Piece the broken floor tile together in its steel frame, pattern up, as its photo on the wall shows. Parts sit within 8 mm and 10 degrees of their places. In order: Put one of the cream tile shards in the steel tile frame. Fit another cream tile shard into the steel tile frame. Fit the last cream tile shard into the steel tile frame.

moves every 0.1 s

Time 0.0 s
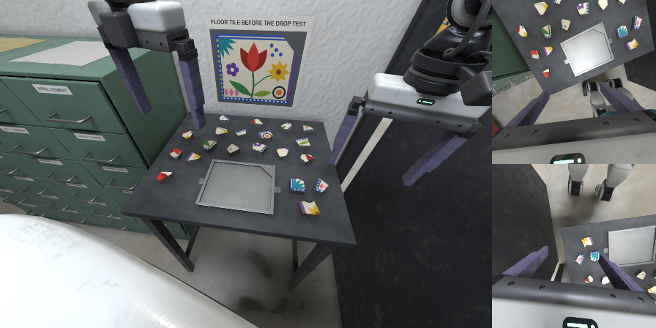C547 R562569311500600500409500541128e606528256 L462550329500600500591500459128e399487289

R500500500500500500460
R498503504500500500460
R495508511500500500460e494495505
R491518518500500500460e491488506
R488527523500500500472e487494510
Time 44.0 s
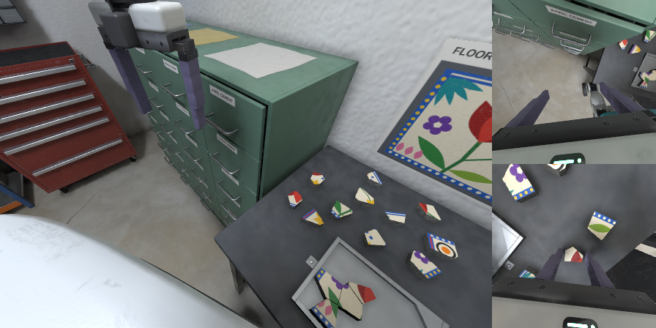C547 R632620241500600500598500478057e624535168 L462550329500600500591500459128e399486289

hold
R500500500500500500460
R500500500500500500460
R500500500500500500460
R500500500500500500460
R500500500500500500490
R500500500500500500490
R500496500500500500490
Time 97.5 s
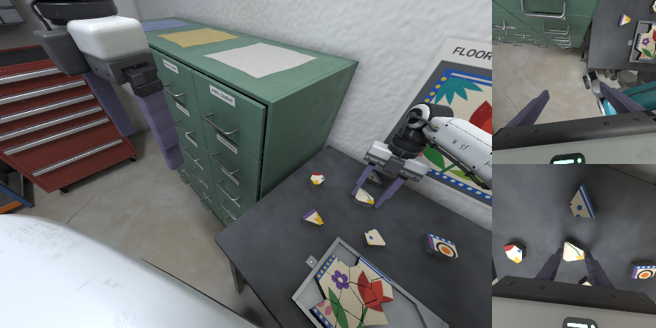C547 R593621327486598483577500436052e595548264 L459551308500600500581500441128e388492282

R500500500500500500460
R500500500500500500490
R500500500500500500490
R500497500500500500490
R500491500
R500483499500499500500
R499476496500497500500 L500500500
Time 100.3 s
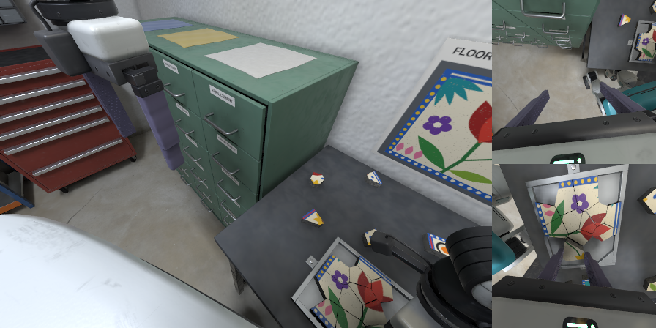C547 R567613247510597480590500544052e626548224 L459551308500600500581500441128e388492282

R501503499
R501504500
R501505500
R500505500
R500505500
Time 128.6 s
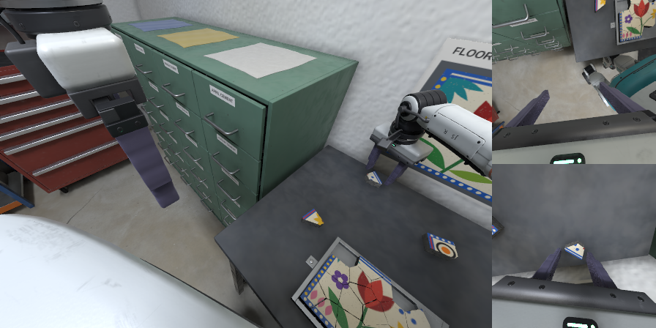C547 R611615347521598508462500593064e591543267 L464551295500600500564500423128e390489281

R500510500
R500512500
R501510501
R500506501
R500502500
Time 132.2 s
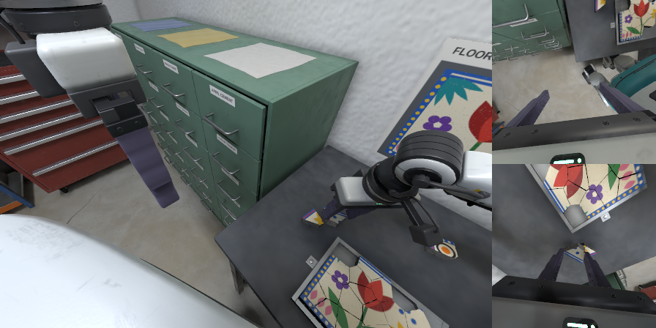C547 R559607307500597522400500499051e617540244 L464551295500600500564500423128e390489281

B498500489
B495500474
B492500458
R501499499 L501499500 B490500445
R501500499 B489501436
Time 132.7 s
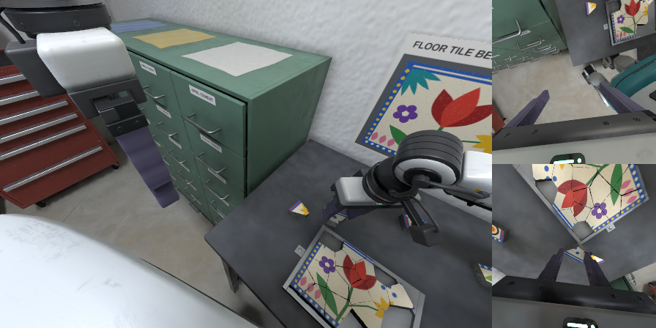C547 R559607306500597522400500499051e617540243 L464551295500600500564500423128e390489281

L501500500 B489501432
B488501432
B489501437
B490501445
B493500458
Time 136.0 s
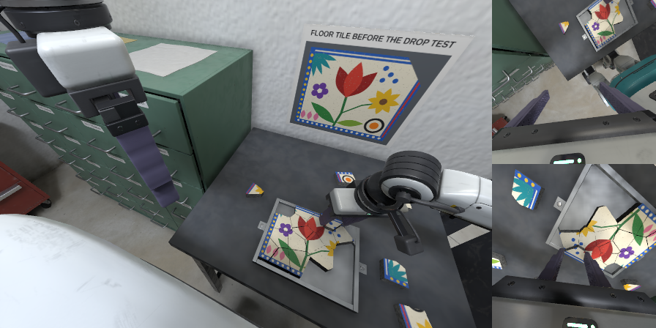C547 R560616306500597522400500501051e617545243 L464551295500600500564500423128e390489281

R500502500
hold
hold
R500500500
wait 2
R500500501500501500514
hold
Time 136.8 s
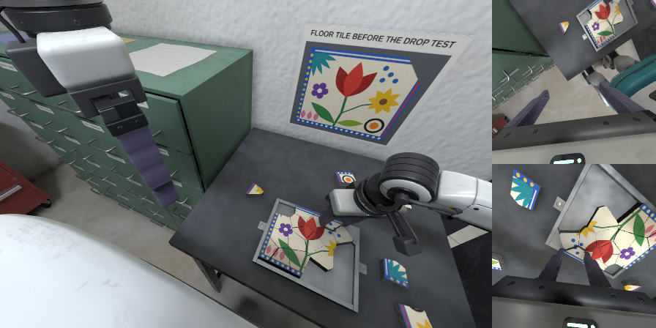C547 R560617307501597522400500502051e617545243 L464551295500600500564500423128e390489281

R500500500
hold
R500497500
R500492500
R502490500500503500500
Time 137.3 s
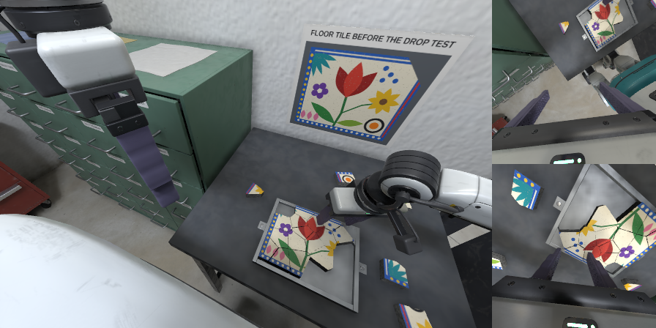C547 R560615307501597522400500502065e617544243 L464551295500600500564500423128e390489281

R505493501500509500500
R511497504499520501500
R519499508497534501500
R525500509497543501500
R529500510497547501500
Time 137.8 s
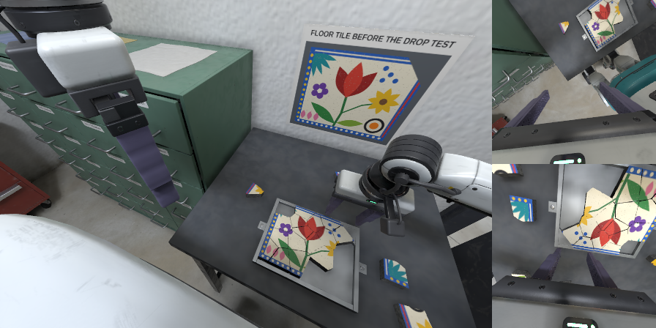C547 R568613310509598517412500548065e615544246 L464551295500600500564500423128e390489281

R531500511498548502500
R530500511498548502500
R530500511499548503500
R530500511500548503500
R531500511500548503500
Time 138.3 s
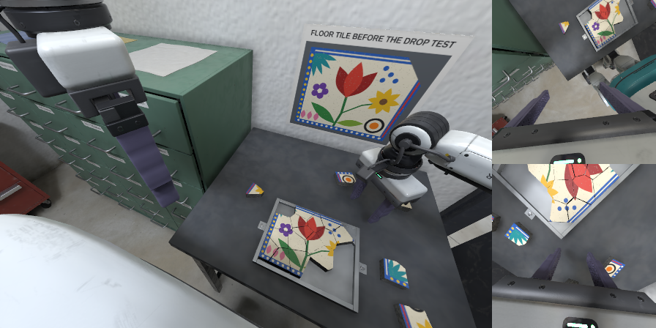C547 R584613316513599502485500599065e613545249 L464551295500600500564500423128e390489281

R531500511500548503500
R530500511501548502500
R530500511502548502500
R530500511503548502500
R531500511503548502500
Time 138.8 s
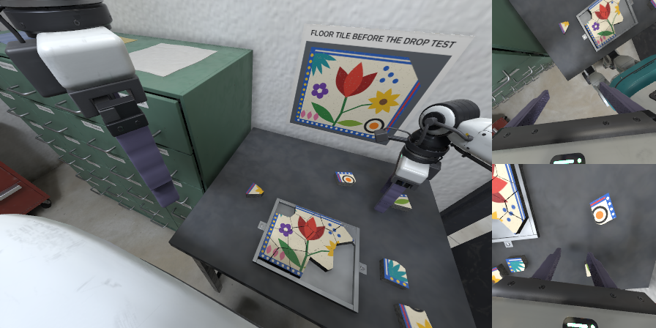C547 R601613321505600495570500571065e611546251 L464551295500600500564500423128e390489281

R531500512503548501500
R531500512503548500500
R528499511504546500500
R525499509504543499500
R519502507503533499500
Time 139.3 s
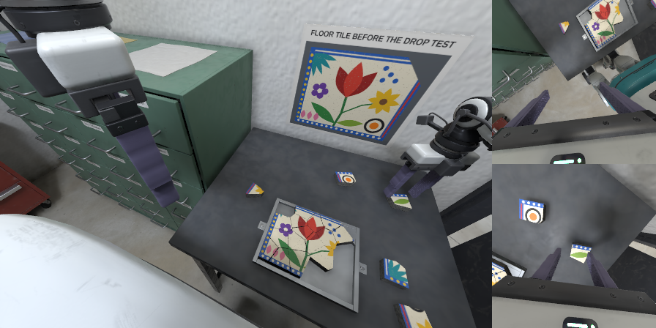C547 R617613327500600499600500491065e608546254 L464551295500600500564500423128e390489281

R511505504502519499500
R505506502501509499500
hold
hold
hold
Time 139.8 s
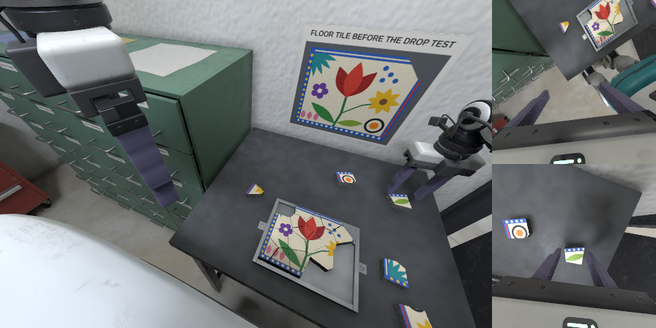C547 R620615328500600500596500472065e608546254 L464551295500600500564500423128e390489281

R500505500500499500500
R499510500
R499512501
R500510501
R500506500
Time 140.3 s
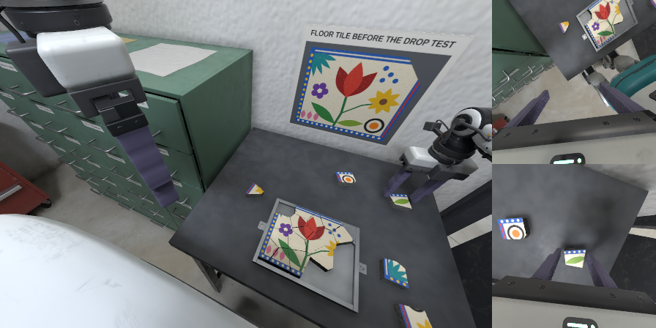C547 R620620329500600500596500473065e607548254 L464551295500600500564500423128e390489281

hold
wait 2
R500500500500500500460
R500500500500500500460
R500500500500500500460
R500500500500500500460
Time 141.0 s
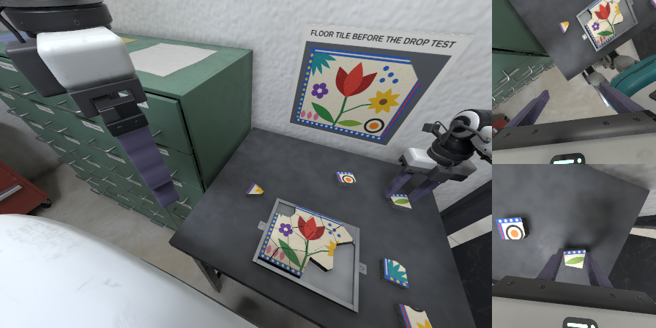C547 R620620329500600500596500473053e607549254 L464551295500600500564500423128e390489281

R500500500500500500490
R500500500500500500490
R500497500500500500490
R500491500
R499482499500498500500
R495474497500494500500
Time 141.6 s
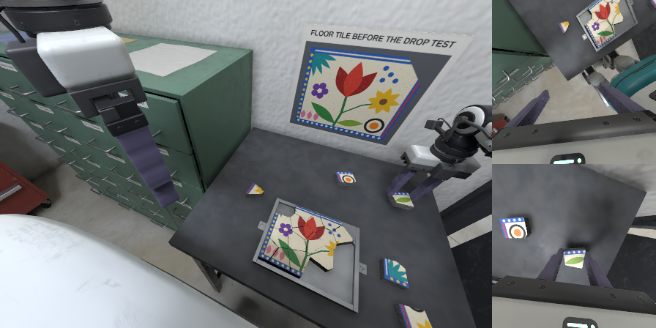C547 R619616328500600500597500474053e608547254 L464551295500600500564500423128e390489281

R486476491500484500500
R472488481499470500500
R460497472499459501500
R452500466499453501500
R447500463499450501500
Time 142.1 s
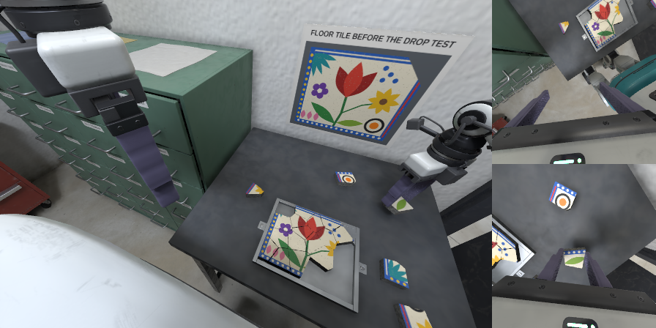C547 R603610317501600501594499533053e617546243 L464551295500600500564500423128e390489281

R445500462499448501500
R446500462498448501500
R446501462498448501500
R445501463498448501500
R445500463499448500500e497499506
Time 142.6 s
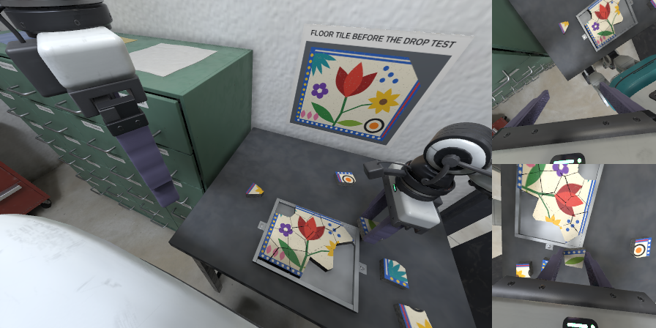C547 R574610297500600501525499597053e620547238 L464551295500600500564500423128e390489281

R445500463499448500500e494499511
R445500463499448501500e490501516
R448501465499449501500e486503520
R453501468499452501500e482503523
R462502475499461500500e484503521
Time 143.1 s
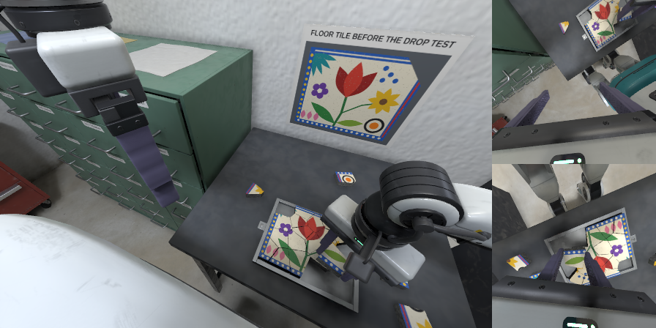C547 R546610277500600501435500576053e614548246 L464551295500600500564500423128e390489281

R477505485499476500500e490504513
R490506493499489501500e495503505
hold
R499501500
hold
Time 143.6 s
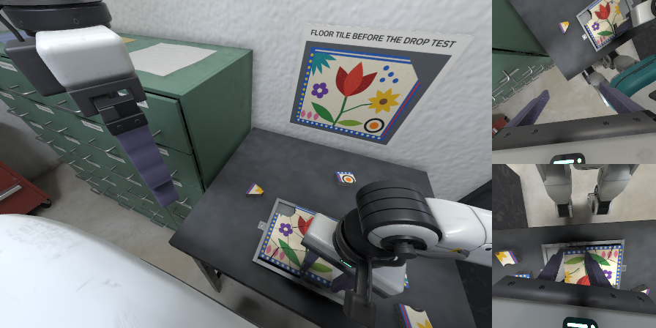C547 R539612273500600500419500559053e611549250 L464551295500600500564500423128e390489281

hold
hold
R500501499
R500503499
R500504499
R500505500
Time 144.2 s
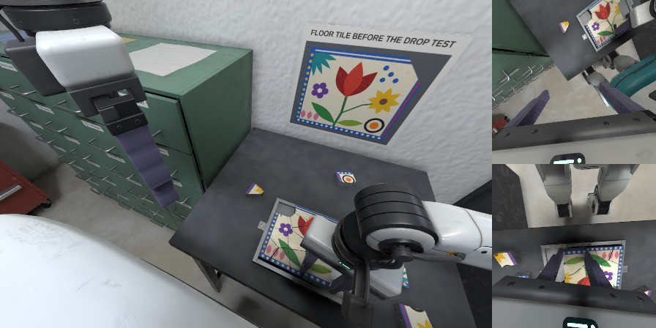C547 R539613273500600500420500559053e611550250 L464551295500600500564500423128e390489281

R501505501
R501504501
R500504501
R499504501
R499504501
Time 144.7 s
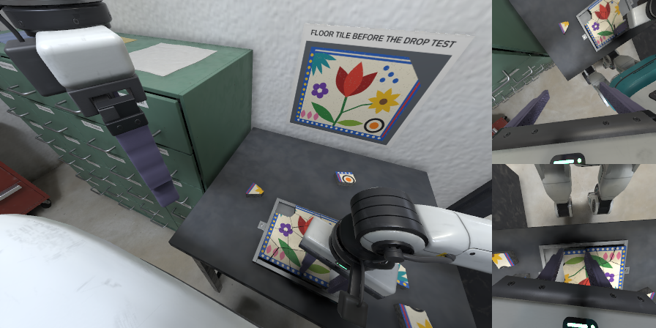C547 R539616273500600500420500559053e611551249 L464551295500600500564500423128e390489281

R500504500
R500504499
hold
R500501500
hold
hold
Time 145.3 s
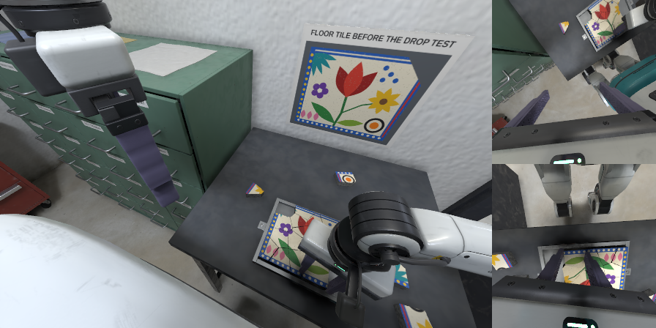C547 R539618273500600500420500559053e611552249 L464551295500600500564500423128e390489281

hold
R500500500500500500514
R500500500500500500511
hold
hold
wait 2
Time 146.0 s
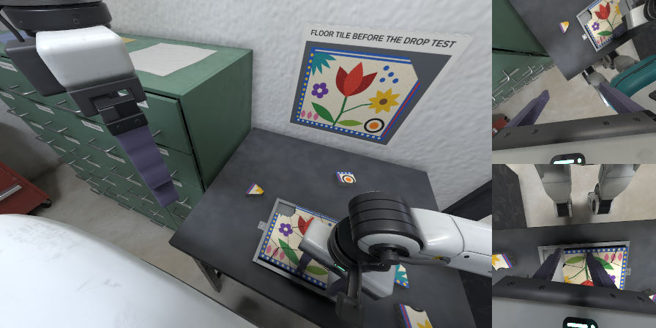C547 R539618273500600500420500559064e611552249 L464551295500600500564500423128e390489281

R500497500
R500491500
R504488498500498500500
R512491494500495500500
R527495488500491500500
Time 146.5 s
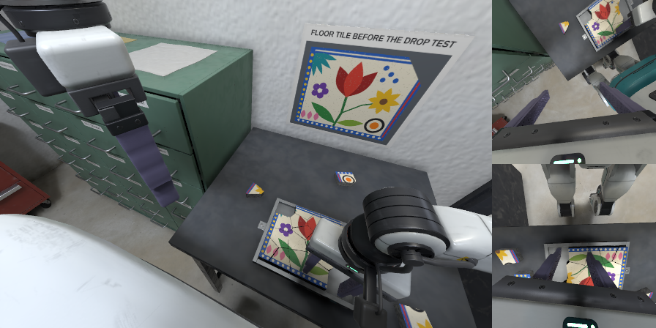C547 R543613271500600500416500555064e613549247 L464551295500600500564500423128e390489281

R545498481500485500500
R558500475500481500500
R564500472500479499500
R562500473500479499500
R557500475499480499500
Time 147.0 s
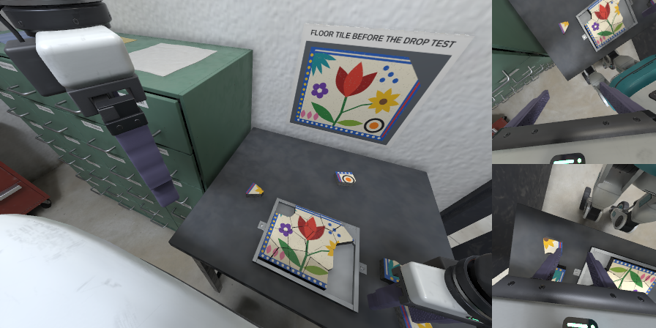C547 R575613258500600501402499522064e629544210 L464551295500600500564500423128e390489281

R545502480499484499500
R528505488500490499500
R513506495500495499500
hold
R501501500
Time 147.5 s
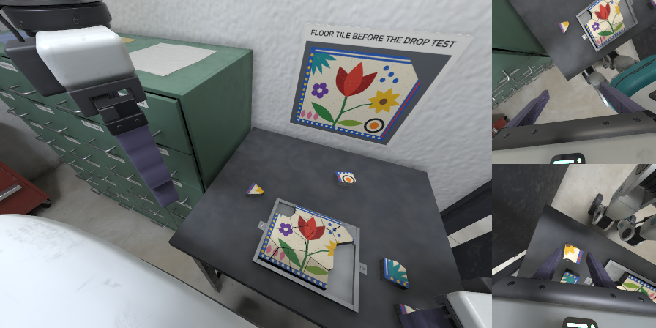C547 R585615253500600500400500508064e630542193 L464551295500600500564500423128e390489281

hold
hold
R500505499
R500510499500501500500
R500511499
R500510500
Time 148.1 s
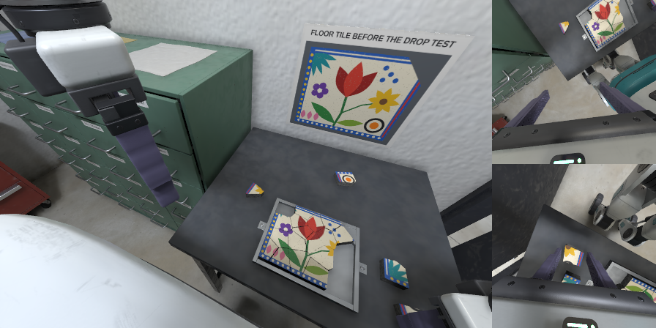C547 R585618253500600500400500509064e630543193 L464551295500600500564500423128e390489281

R500507500
hold
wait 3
R500500500500500500460
R500500500500500500460
R500500500500500500460
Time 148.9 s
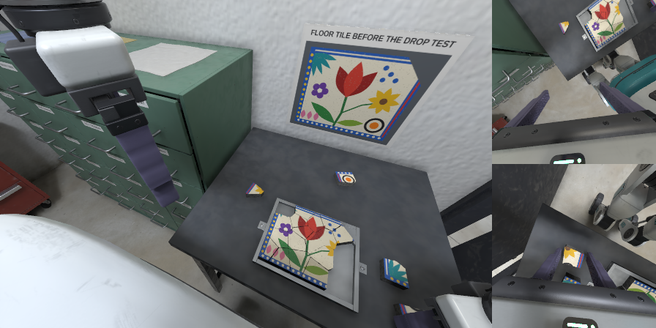C547 R585620253500600500400500509060e630543193 L464551295500600500564500423128e390489281

R500500500500500500460
R500500500500500500490
R500500500500500500490
R500499500500500500490
R500494500
R500487500
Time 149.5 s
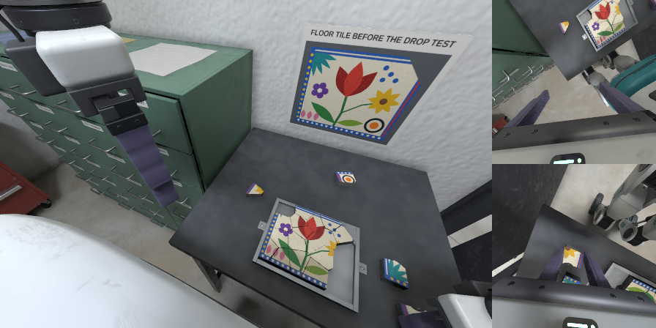C547 R585618253500600500400500509050e630543193 L464551295500600500564500423128e390489281

R499479501500503500500
R498475502500508500500e500491505
R495482506499521500500e502493511
R491493510499535500500
R489499513500543500500
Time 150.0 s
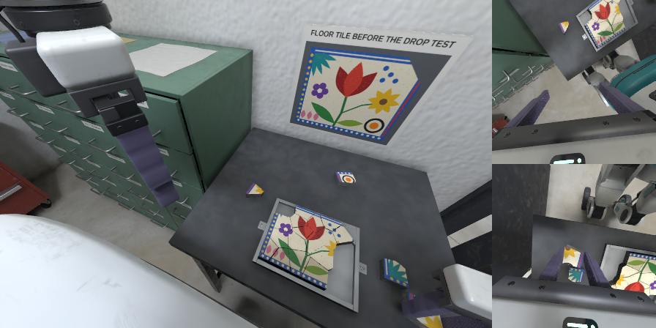C547 R583610256500600499412501547050e630540198 L464551295500600500564500423128e390489281

R487500515501547500500
R487500515501549501500
R487499515501550501500
R486500516500550500500e497500527
R486500516500550500500e495501528
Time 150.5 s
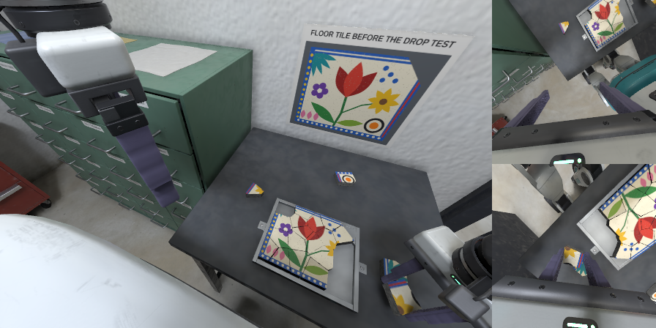C547 R575610265500600500485500599050e629543211 L464551295500600500564500423128e390488281

R486499516501550500500e494504525
R486500515501550501500e494504522
R487500515501550500500
R487499515500549500500
R487499515500549500500
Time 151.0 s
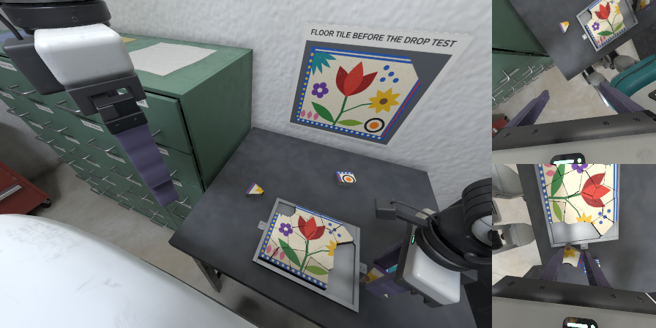C547 R568610273500600500571500570050e626544224 L464550295500600500564500423128e390488281

R487500515501550500500
R487500516501550500500
R487500515500549500500
R488500513500546500500
R489501512501541500500e492502514
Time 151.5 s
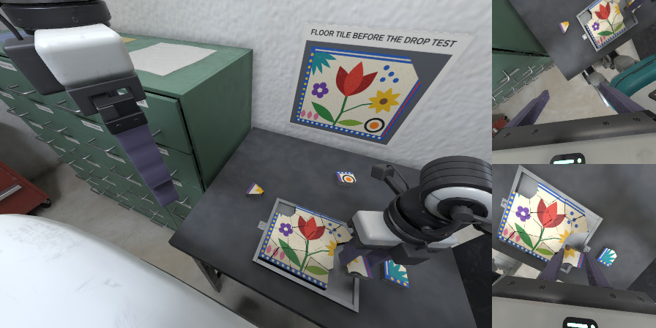C547 R561610281500600500599500488050e621548235 L464550295500600500564500423128e390488281

R493503508501528500500e494502509
R497506503500515500500e497503504
R499505501500506501500e500501500
hold
R500499500500500500500
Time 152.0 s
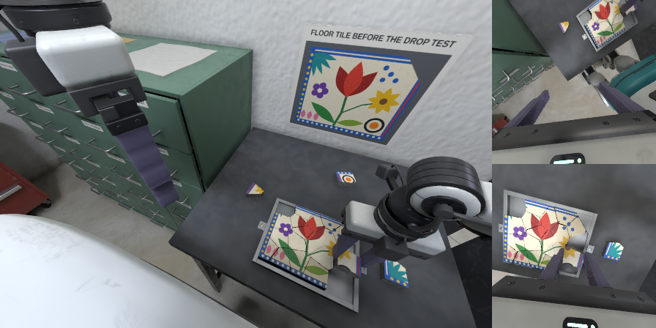C547 R559612282500600500594500467050e620549237 L464551295500600500564500423128e390489281

hold
R500500500
R500501499500501500500
R501502498500502500500
R501504498
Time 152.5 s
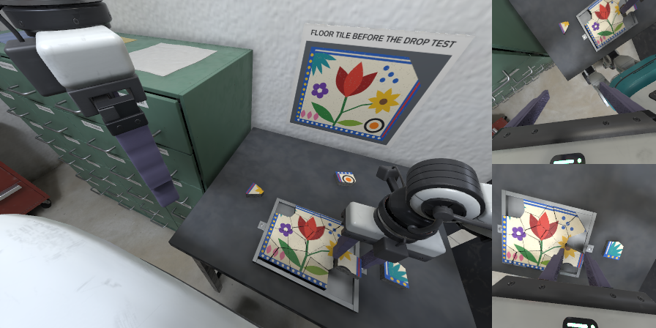C547 R560613282500600500594500466050e620549237 L464551295500600500564500423128e390489281

R500505499
R499505500
R499505501
R500504502
R500504502
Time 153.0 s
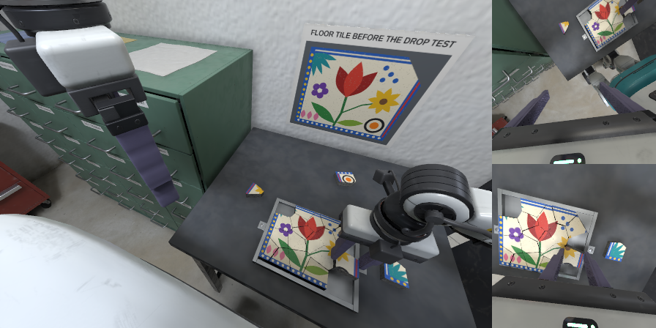C547 R560615282500600500594500466050e620550237 L464551295500600500564500423128e390489281

R499504501
R499504500
R500503499
R501503499
hold
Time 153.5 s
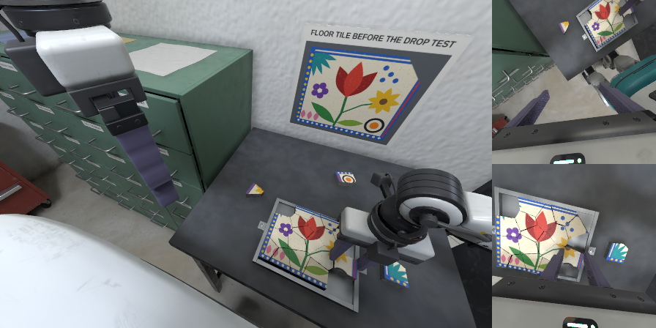C547 R560618282500600500594500466050e620551237 L464551295500600500564500423128e390489281

hold
hold
R500500500500500500520
hold
hold
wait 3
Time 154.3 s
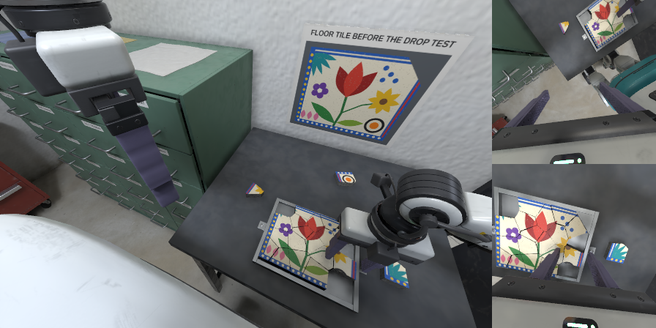C547 R560618282500600500594500466070e620551237 L464551295500600500564500423128e390489281

R500497500
R500491500
R501486503
R503483509500498500500
R509485523500496500500
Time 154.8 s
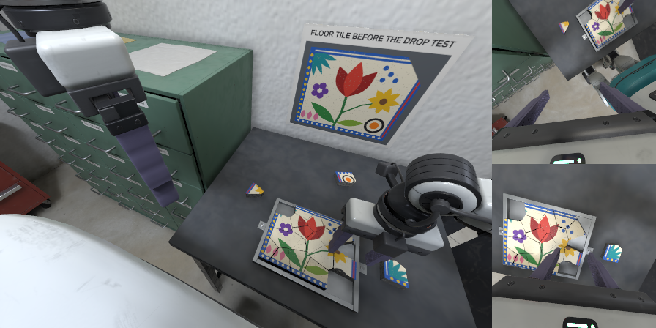C547 R561611285500600500595500468070e620549238 L464551295500600500564500423128e390489281

R515493540499494500500
R520499553500492500500
R522500558500491500500
R523500561501491500500
R524500562501490499500
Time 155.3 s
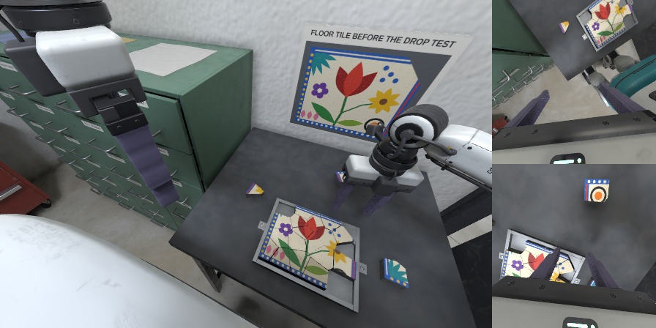C547 R572610315499600499598500482070e612546249 L464551295500600500564500423128e390488281

R523500558501491499500
R520500552502492500500
R515500539502493499500
R508500522
R504500510
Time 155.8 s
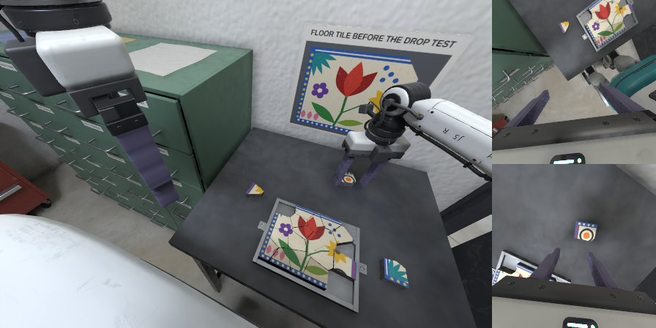C547 R580610335500600499600500494070e598544263 L464551295500600500564500423128e390488281

R502500504501499500500
hold
R500501500
hold
hold
B501500500
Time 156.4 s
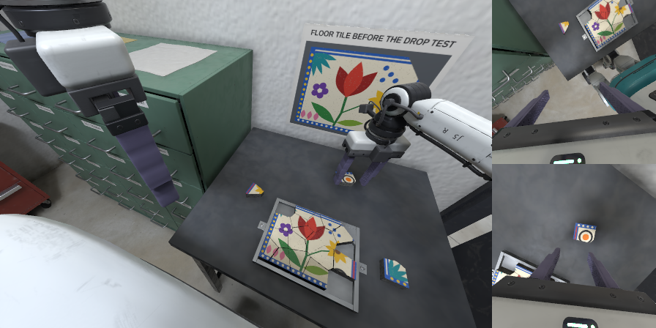C547 R580610336500600500600500495070e598544263 L464551295500600500564500423128e390489281

B509500500
B523500499
B532500498
R501502502 B530500497
B518500498
